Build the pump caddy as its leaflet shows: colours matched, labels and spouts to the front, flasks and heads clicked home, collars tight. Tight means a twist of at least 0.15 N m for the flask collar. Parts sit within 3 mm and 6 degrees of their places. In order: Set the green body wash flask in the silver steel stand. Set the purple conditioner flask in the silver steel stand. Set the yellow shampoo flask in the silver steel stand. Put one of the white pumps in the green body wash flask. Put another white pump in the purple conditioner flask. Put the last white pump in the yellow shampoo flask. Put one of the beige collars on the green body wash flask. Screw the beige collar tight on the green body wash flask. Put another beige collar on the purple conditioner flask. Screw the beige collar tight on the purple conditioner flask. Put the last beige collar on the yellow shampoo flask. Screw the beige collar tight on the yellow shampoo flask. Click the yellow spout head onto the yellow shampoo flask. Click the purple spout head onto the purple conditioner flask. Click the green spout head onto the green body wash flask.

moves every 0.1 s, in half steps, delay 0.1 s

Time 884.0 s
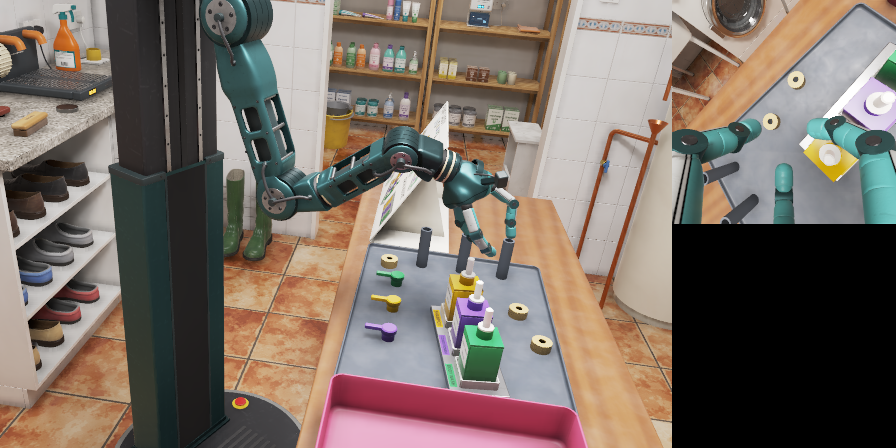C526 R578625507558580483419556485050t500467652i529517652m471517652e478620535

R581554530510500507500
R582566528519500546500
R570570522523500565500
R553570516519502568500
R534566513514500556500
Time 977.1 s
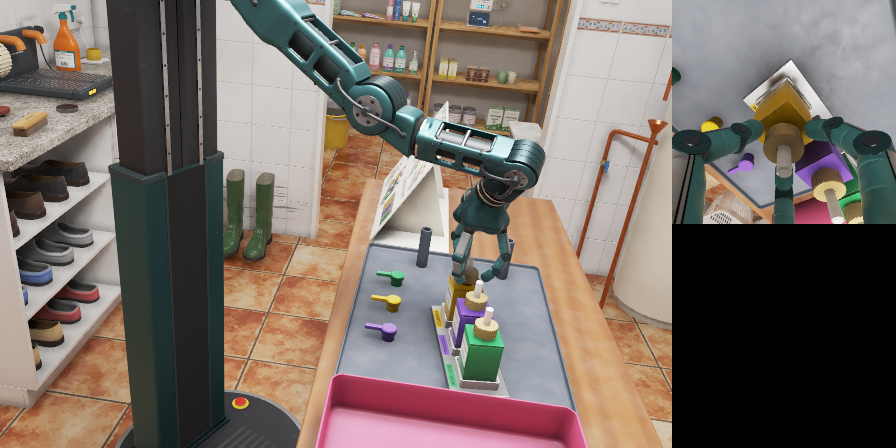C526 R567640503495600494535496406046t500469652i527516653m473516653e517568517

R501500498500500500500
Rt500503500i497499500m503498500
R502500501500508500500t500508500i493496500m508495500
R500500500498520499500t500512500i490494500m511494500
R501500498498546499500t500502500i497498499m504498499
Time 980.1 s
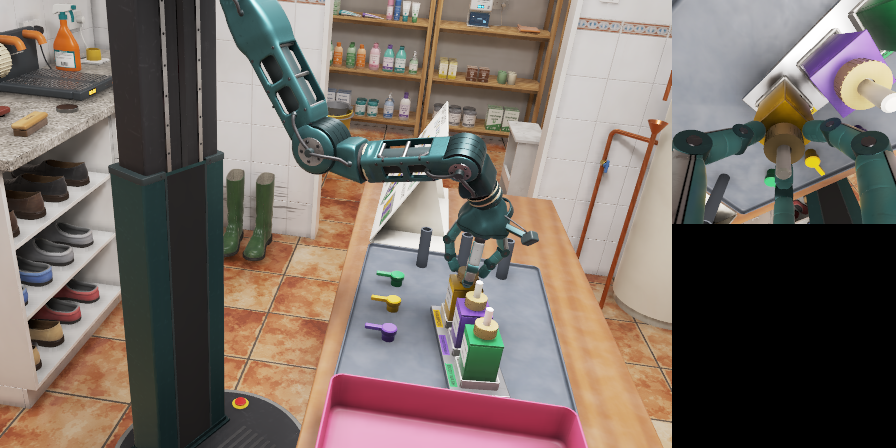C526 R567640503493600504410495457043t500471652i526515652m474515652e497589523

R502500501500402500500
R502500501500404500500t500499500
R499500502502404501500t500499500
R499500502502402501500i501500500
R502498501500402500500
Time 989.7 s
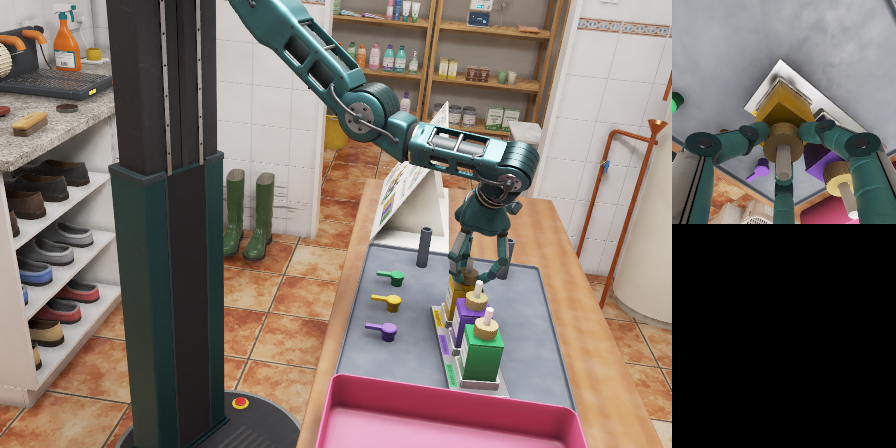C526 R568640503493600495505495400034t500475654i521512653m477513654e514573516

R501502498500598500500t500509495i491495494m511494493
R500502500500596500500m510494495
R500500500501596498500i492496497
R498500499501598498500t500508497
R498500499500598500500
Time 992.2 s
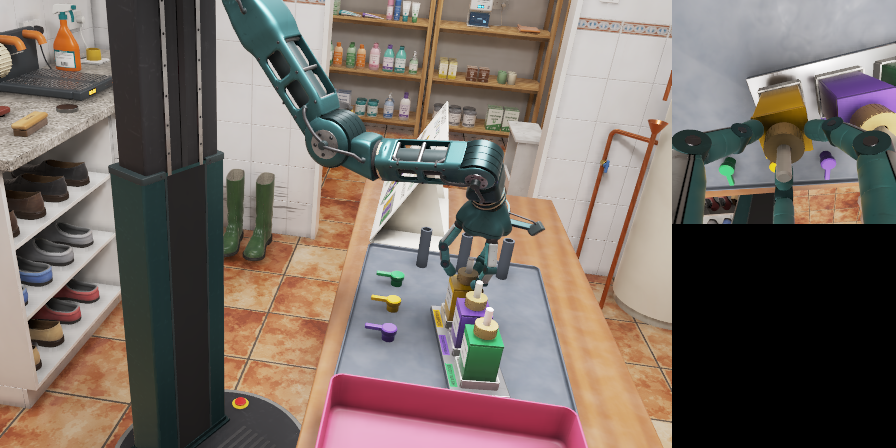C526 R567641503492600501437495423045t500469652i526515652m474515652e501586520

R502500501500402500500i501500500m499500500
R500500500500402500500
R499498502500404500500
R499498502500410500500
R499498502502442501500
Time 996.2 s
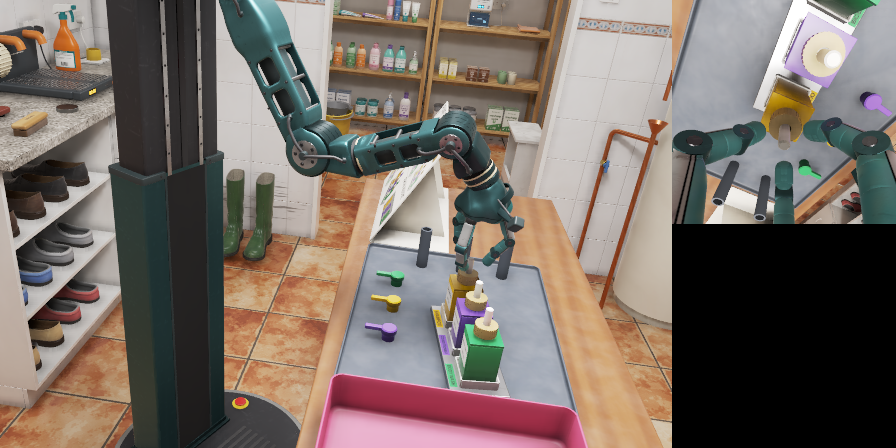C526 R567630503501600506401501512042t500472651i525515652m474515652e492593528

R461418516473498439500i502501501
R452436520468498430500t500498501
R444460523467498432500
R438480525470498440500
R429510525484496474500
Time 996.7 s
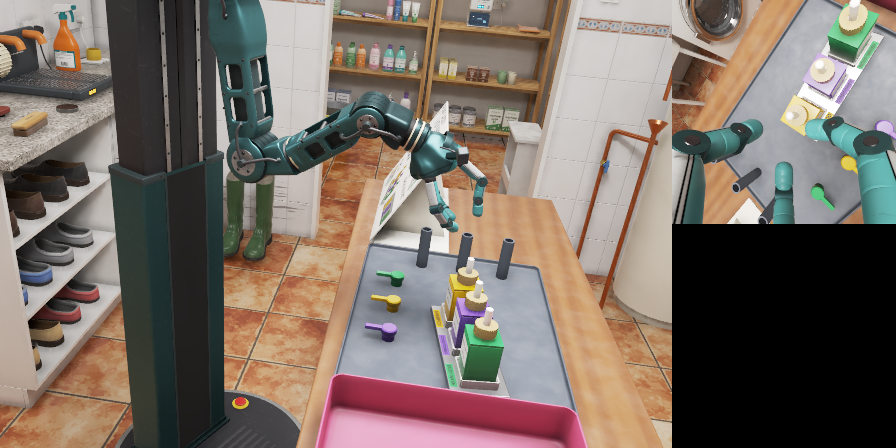C526 R558613507553583482416554502046t500469652i527516653m473516652e463604540

R423542524499494515500
R435574523513494549500
R450596519521494569500
R464608513525496571500
R473614509522496563500
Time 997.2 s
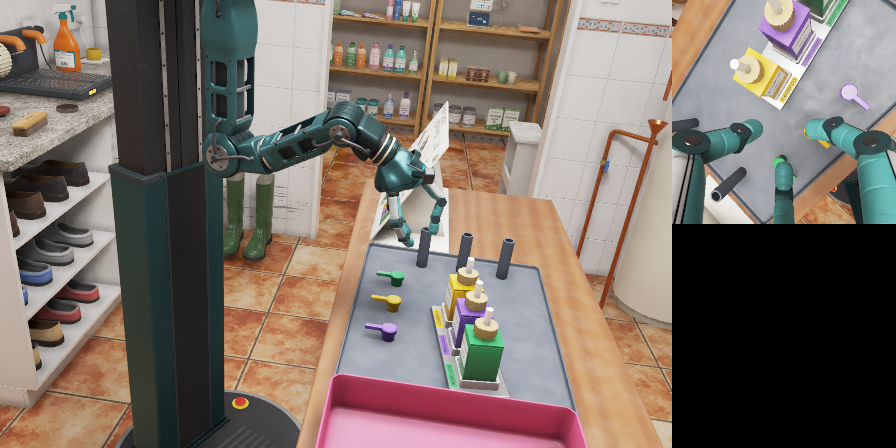C526 R541629513529595489404529499047t500468652i527516653m473516652e450605546

R481606506515498546500
R488588505509498527500
R495566502504500511500
R497546501502500505500
R498526499
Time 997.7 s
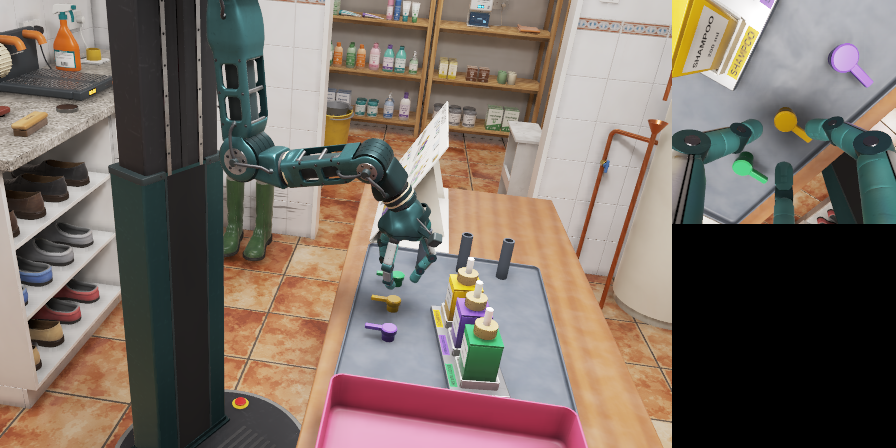C526 R536652515501600500400501500047t500468652i527516653m473516652e459604542

R500510500
hold
hold
R500512500
R498526499499500497500
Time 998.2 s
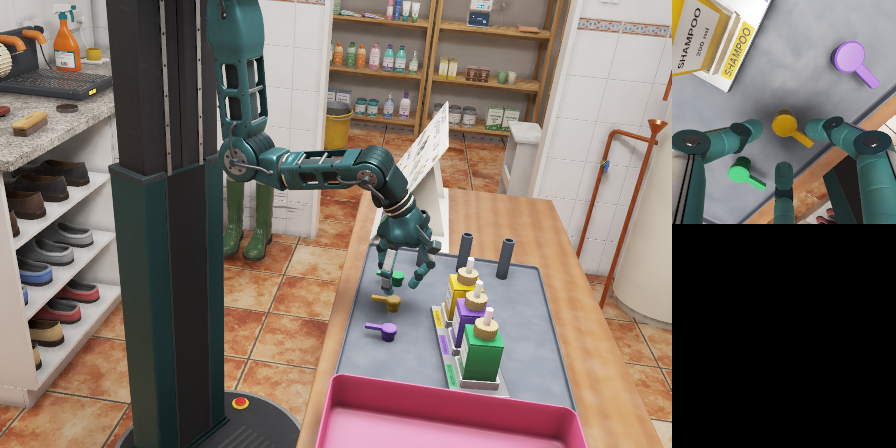C526 R536654515500600500400500500047t500468652i527516653m473516652e459604542

R498540499
R498542499
R500536500
R500524500
R500512500
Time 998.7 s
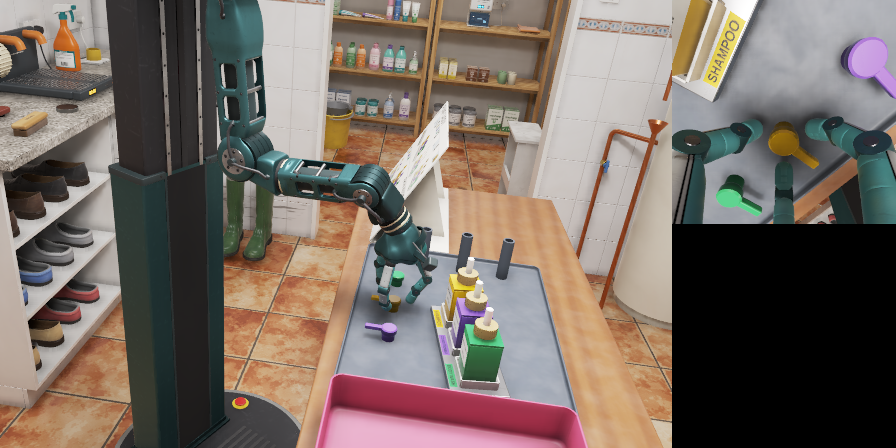C526 R536664514501600500400501500047t500468652i527516653m473516652e458605543

hold
hold
hold
Rt500505500i495497500m504498500
hold
Rt500505500i495497500m504498500
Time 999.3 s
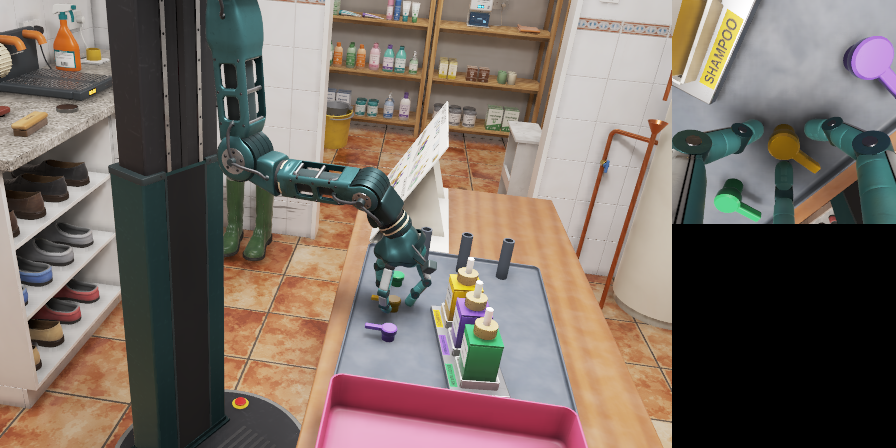C526 R536665514501600500400501500042t500471652i526515653m474515652e458605543

Rt500505500i495497500m504497500
Rt500505500i495497500m504498500
Rt500505500i495497500m504497500
Rt500505500i495497500m504497500
Rt500502500i499499499m504497500
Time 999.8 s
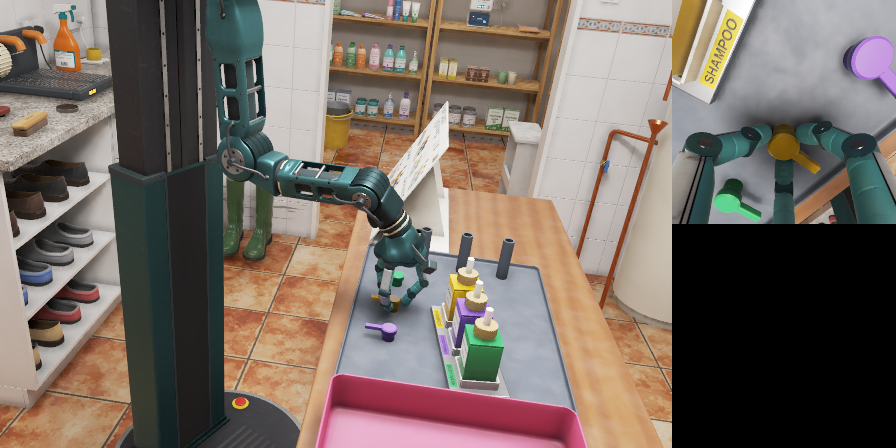C526 R536665514501600500400501500028t500478653i519511653m480512653e458605543

Rt500506498i492495496m507496497
Rt500517491i477487486m521488487
Rt500523487i471483480m528484481
Rt500522488i472484481
R501494498m526485483
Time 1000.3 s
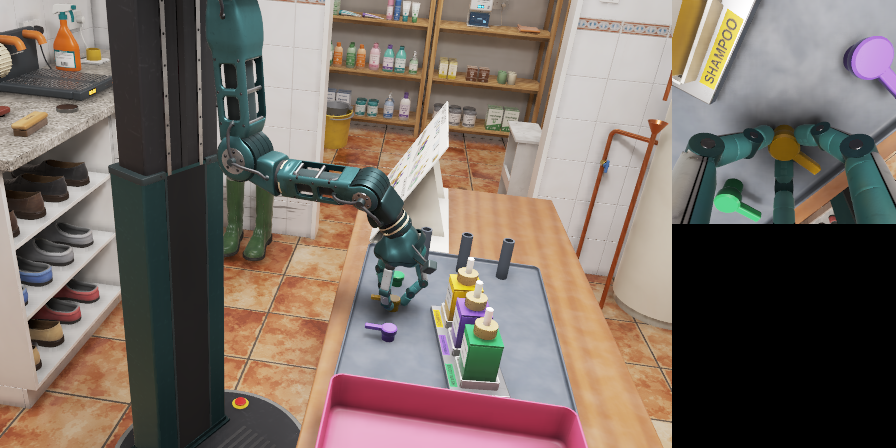C526 R536665514501600500400501500023t500481652i517510652m482510652e458605543

R500484500
R503464499
R504444500
R516422495500498500500
R530406489500494500500t500522488i471483480m528484481
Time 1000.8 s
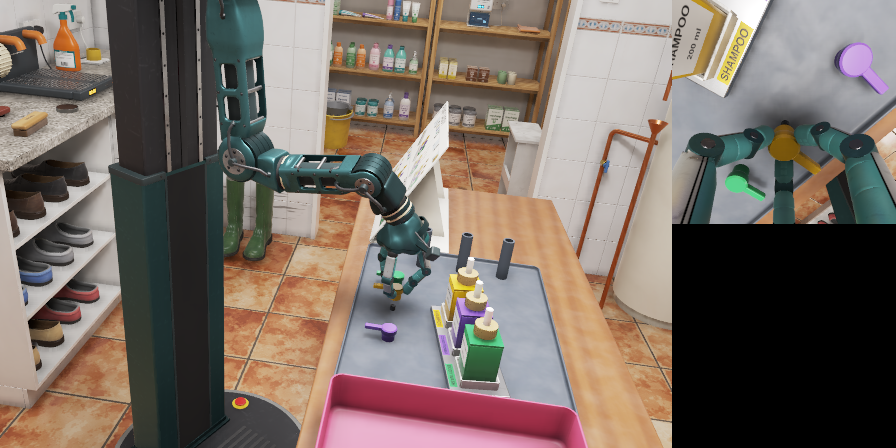C526 R537656514501600500400501500023t500481652i517510652m482510652e459605543

R549400482500492500500t500525486i468481476m531482477
R565402477500492500500t500527484i465480473m534481474
R578410475500490500500i466480474m533481475
R584420471502488501500t500521489i472484481m527485482
R582434470502488501500t500520489i473484482m526485483
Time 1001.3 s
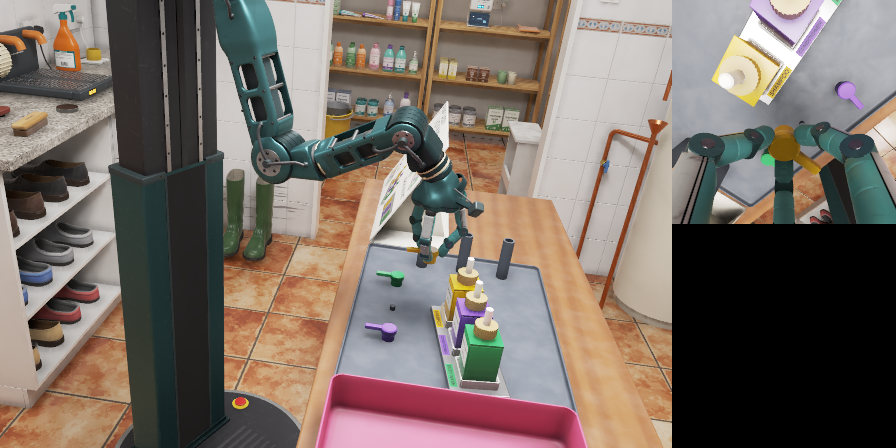C526 R552631509502600499400502492023t500481651i517510652m482510652e476601535

R574452473500490500500
R557474480500492500500
R536494487
R519504494
hold
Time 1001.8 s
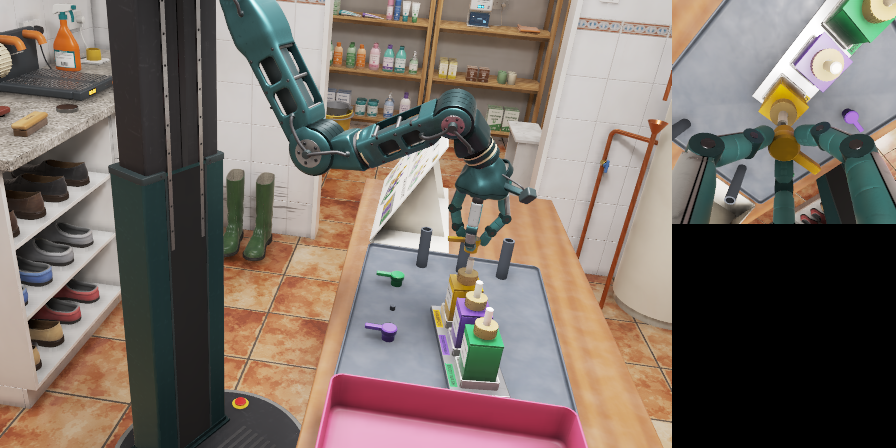C526 R567623503501600500401501485023t500481651i517510652m482510652e494592526

hold
hold
R500508500500498500500
R501514498
R501516498
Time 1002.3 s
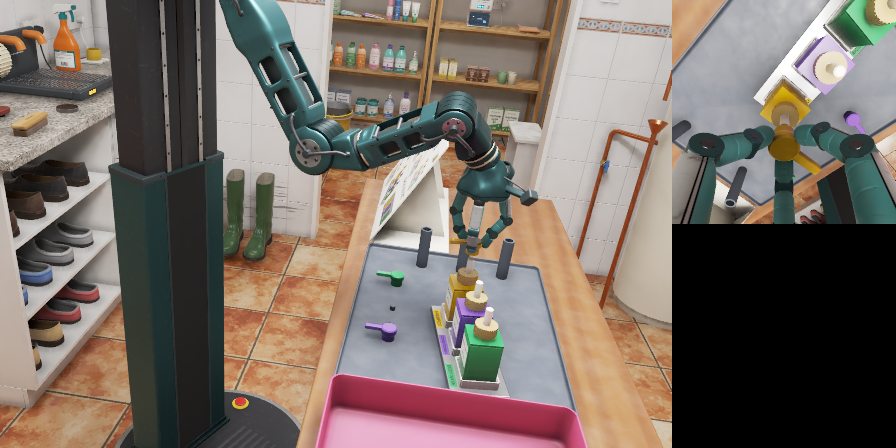C526 R567625503501600500401501484023t500481651i517510652m482510652e494592526

R500512500
R498512499
R498514499
R500514500
R500514500
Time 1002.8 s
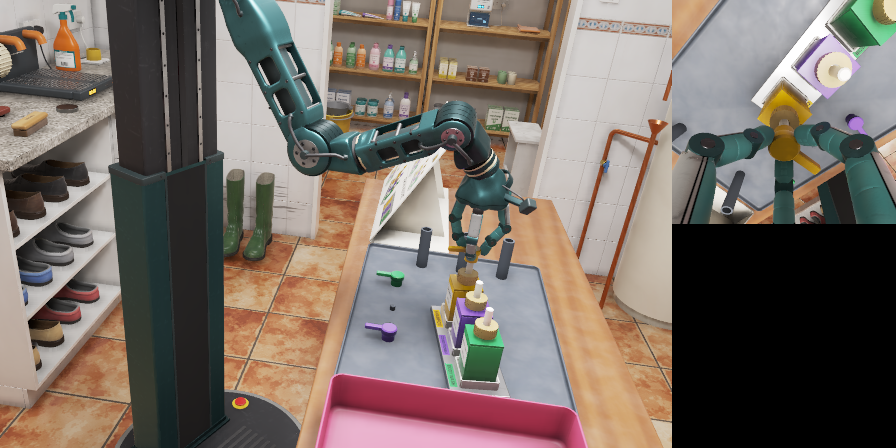C526 R567628503501600500401501484023t500481651i517510652m482510652e493593526

R500512500
R500514500
R500516500t500522489i471484481m529485481
R500522500t500524486i468482477m532483477
R500526500t500527484i465480473m535481474
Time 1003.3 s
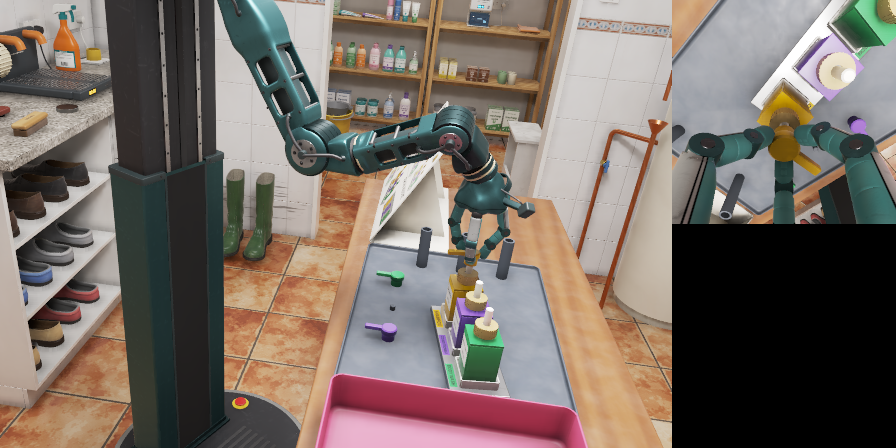C526 R567630503502600500401502484023t500481651i517510652m482510651e493593527

R500528500t500528483i463479471m536481472
R500528500m535480473
Rt500528483
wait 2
R500518500t500515492i480488488m520489489
R500510500t500499500i499500500m501500500
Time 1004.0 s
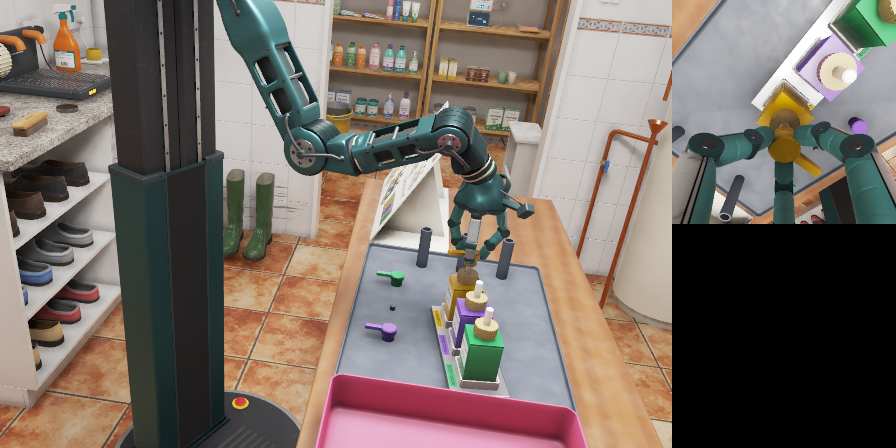C526 R567630503502600500401502484022t500481651i517510651m482510651e492593527

R500504500i501500500m499500500
R500498500501500503500t500499500
Rt500499500i501501500m499500500
Rt500498500i501501500m499501500
Rt500490500i509505500m493504500
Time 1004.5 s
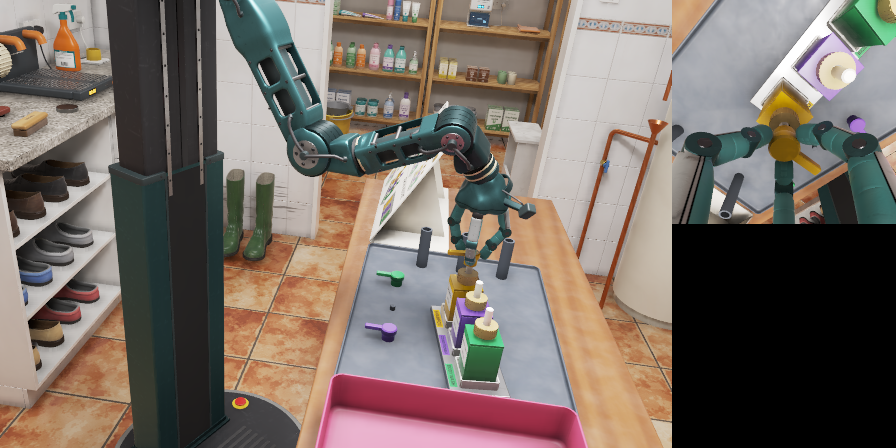C526 R567630503501600500401501484028t500479651i519511652m480512652e493593527

Ri509505500m492505500
Rt500493501i507504501m494504501
R500498500i503501500
R500488500
R500472500499500497500
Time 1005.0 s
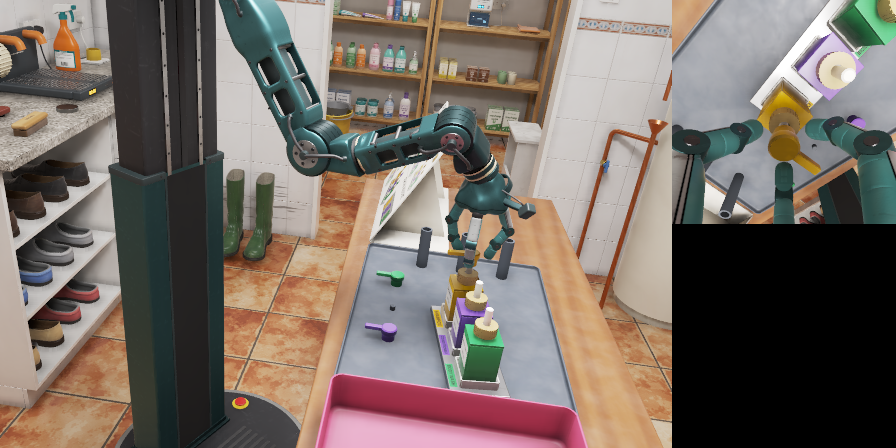C526 R567630503501600500401501484047t500469652i528516653m472516652e493593527

R494450499496500489500
R486436497493502478500
R472442493485506459500
R458460490477510439500
R444486487473512430500
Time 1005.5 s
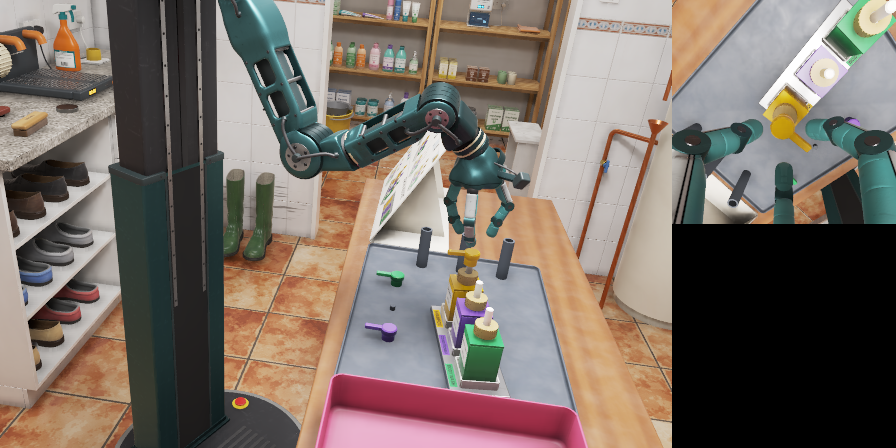C526 R565618502517598494402516486047t500469652i528516652m472516653e487596528

R437506483474514433500
R427532476481518450500
R419556470489522472500
R421576466507522508500
R429590468524520541500
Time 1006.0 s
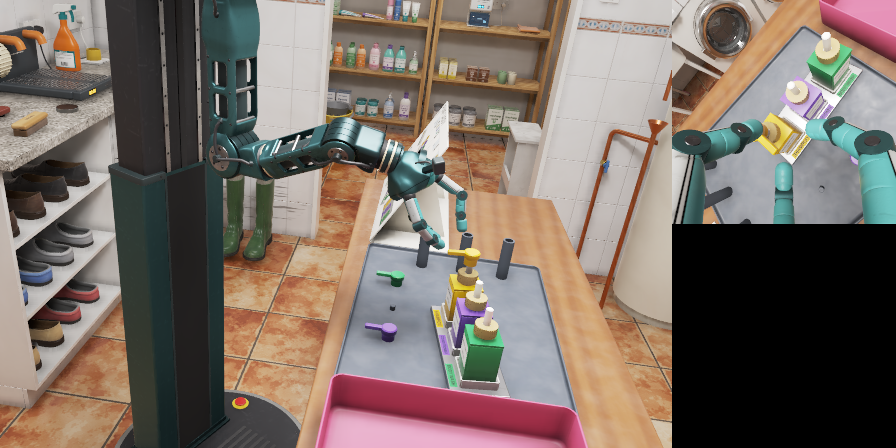C526 R549620497557577472418557491047t500469652i528516652m472516653e450605547

R442596468537518564500
R454596472541516570500
R466588478535512558500
R477580488527508543500
R487560495516504526500
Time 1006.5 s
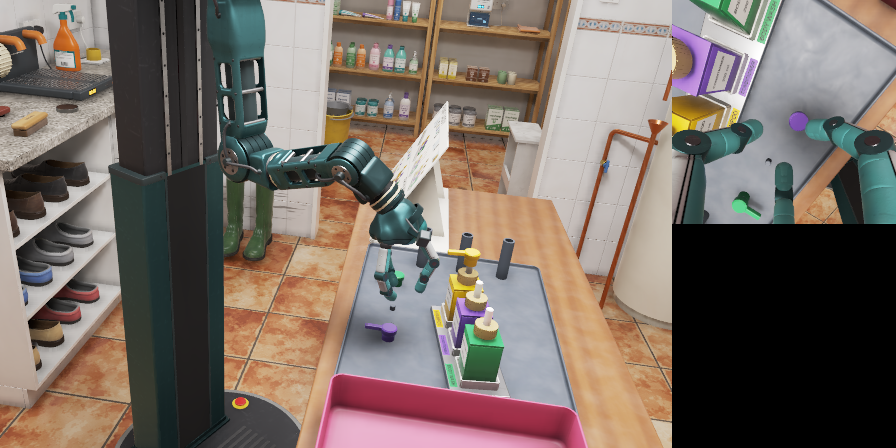C526 R534645490512599492402513514047t500469652i528516652m472516653e460604539

R494538499507502513500
R497518501
hold
hold
hold
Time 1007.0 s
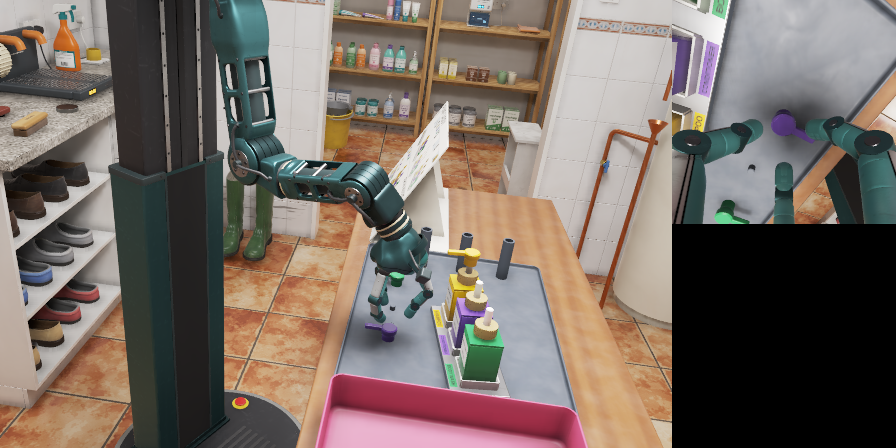C526 R532654490500600500401500517047t500469652i528516652m472516653e464603536

R501514498
R501528498
R500540500
R500542500
R500536500
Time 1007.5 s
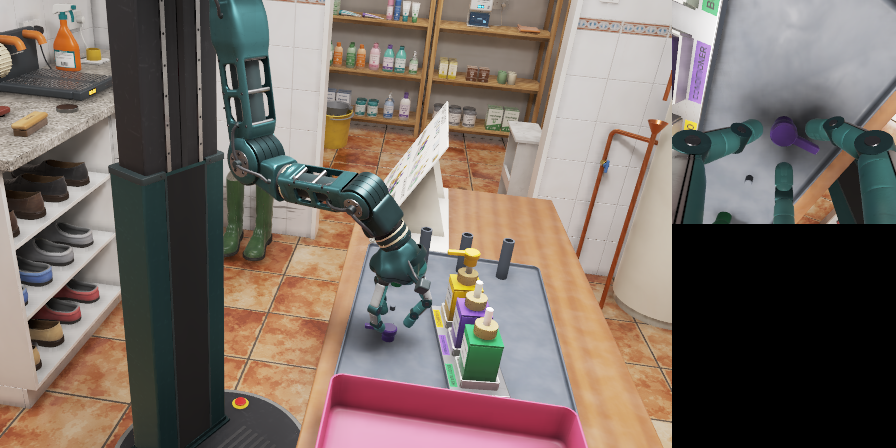C526 R532660490500600500401500517047t500469652i528516652m472516653e464604536

R500526500
R500514500
hold
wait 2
Rt500505500i496498500m505497500
hold
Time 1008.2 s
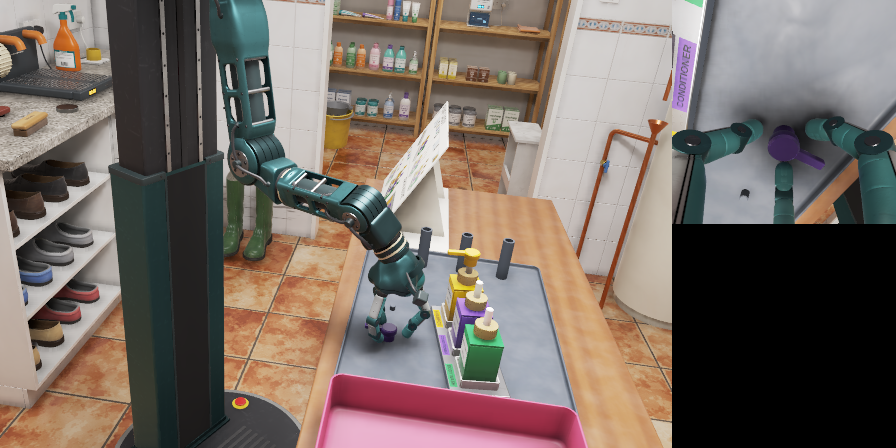C526 R532665490500600500401500517047t500469652i528516652m472516653e464604536

Rt500505500m505497500
Rt500505500i496498500m505497500
Rt500505500i496498500m505497500
Rt500505500i496498500m505497500
Rt500505500i496498500m505497500
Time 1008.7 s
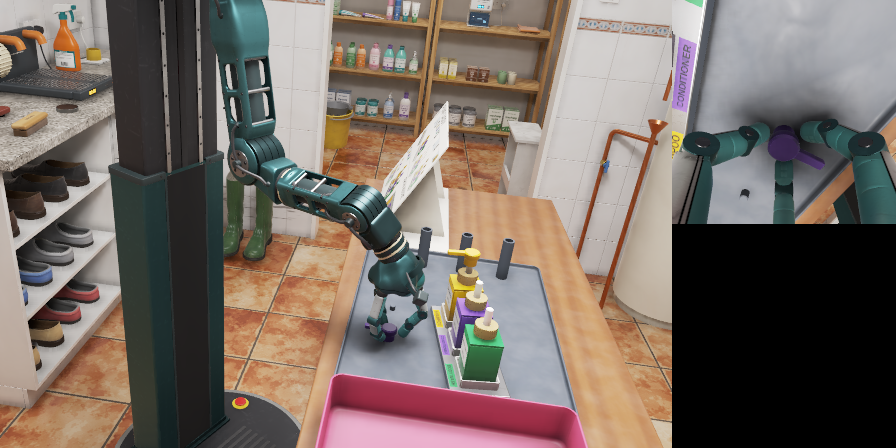C526 R532665490500600500401500517032t500477652i522513652m479512653e464604536

Rt500501500i496498500m501499499
Rt500499499i496498500
R500500500t500507497i494496497m509495496
Rt500519492i481489489m523487488
Rt500525488i474485482m530482481
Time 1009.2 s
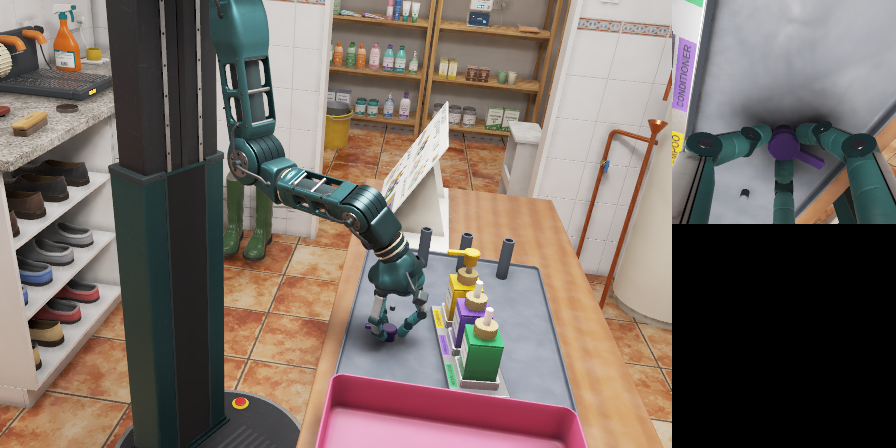C526 R532665490500600500401500517027t500478652i519511653m481511653e464604536

R500494500m529483481
R500482500
R500462500i475485484m528484482
R504438500498498499500
R514414498
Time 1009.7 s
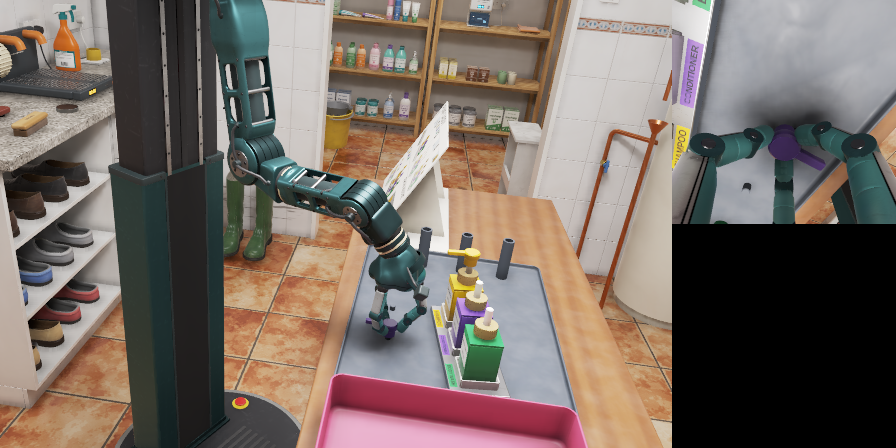C526 R532661490500600499401500517023t500480652i518510651m483510652e464604536

R528394494500496500500t500524487i473484482m529483480
R548388489502494501500t500527484i470482478m532481476
R568394485502492501500t500530482i467481475m535479472
R586406481501490503500t500531481i466480473m537478471
R599420478501488503500t500526486i471483480m531481478
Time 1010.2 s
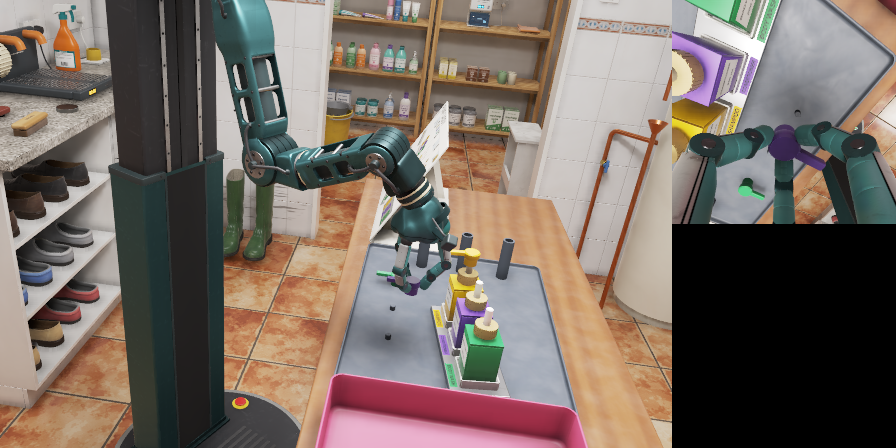C526 R543633487501600499401501512023t500481652i518510651m483510652e479598526

R600442479500488500500t500522488i475485484m527484482
R590464483501488498500m527484482
R569486488500492500500t500525486i472483480m530482479
R543502490500494500500t500528484i468481477m533480475
R521510495t500531481i466480473m536478471
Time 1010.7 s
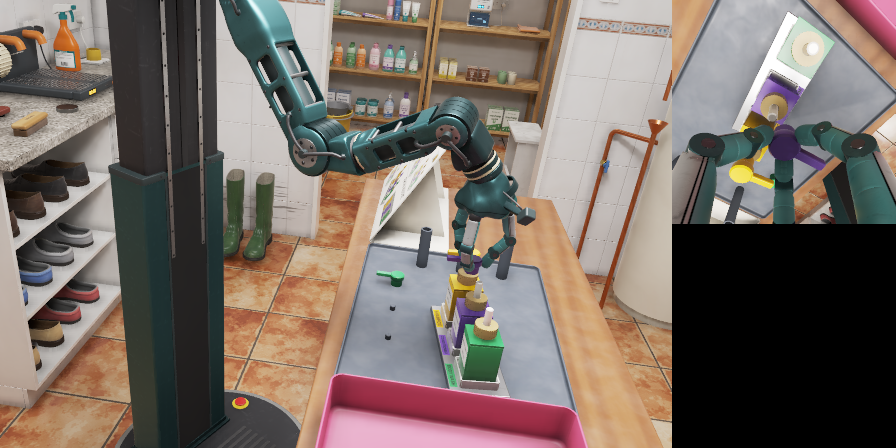C526 R564622483499600500400499503023t500480652i518510651m483510652e495589517

Rt500529483i468481476m534480474
R500502500499500497500t500523488i474485483m527483482
Rt500522488i475485483m527483482
R500500500m527483482
R502502501m527483482
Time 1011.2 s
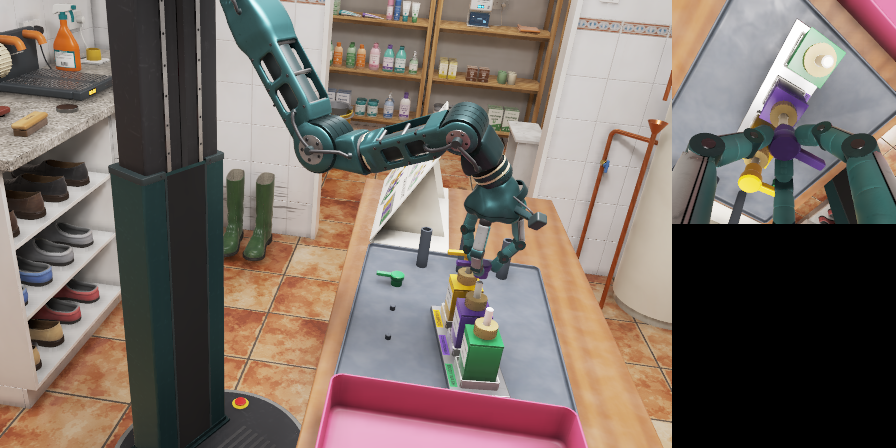C526 R567624482500600499400500501023t500480652i518510651m483510652e496587517

R502510501500498500500
R502516501502496501500m527483482
R500514500m527483482
R500512500500498500500i475485483m527483482
R500514500i475485483m527483482
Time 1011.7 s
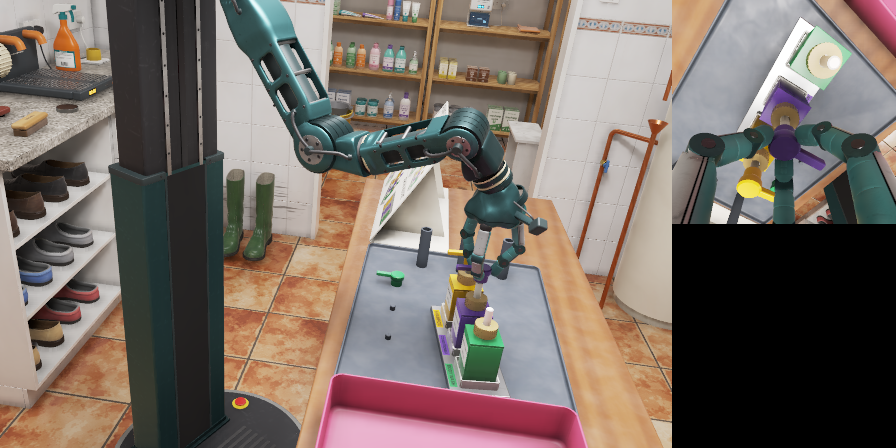C526 R567626482500600500400500500023t500480652i518510651m483510652e496588517

R500514500i475485483m527483482
R500512500i475484483m527483482
R500512500i475484483m526483482
R500514500i475484483m526483482
R500514500i475484483m526483482
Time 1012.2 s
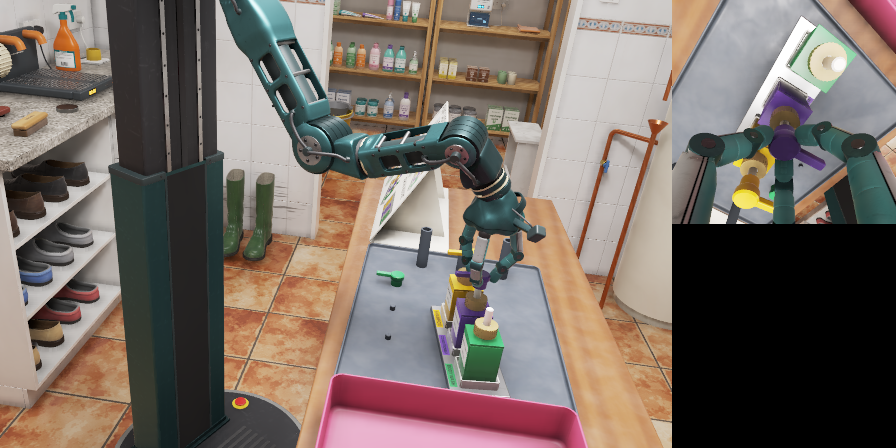C526 R567630482500600500400500499023t500480652i518510651m483510652e496588517

R500520500t500525486i472483480m530481479
R500524500t500528484i469481477m533479475
R500528500t500531481i466479473m536478471
R500528500i466479473m536478471
hold
